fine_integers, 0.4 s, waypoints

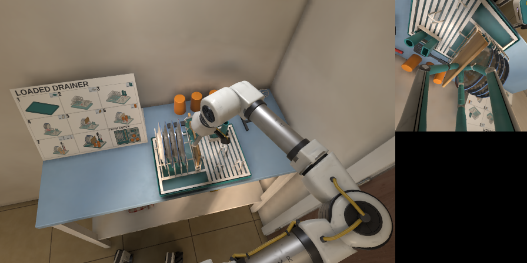R 547 -230 170, 28 21 -94, -39 91 9, 2, tips 0 -13 198, 2 3 198, -4 2 199. Base. Camera 100 -231 899, 54 -2 -84, 4 -100 5
54661,-23049,16951,-5451,27574,2255,153,0,-1276,19751,239,336,19770,-395,240,19896,0,0,0

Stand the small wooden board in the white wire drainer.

55573,-22806,15099,-5546,28280,2172,5051,0,1760,18467,-3298,-1885,17475,3420,-1998,17427,-5,-33,-1
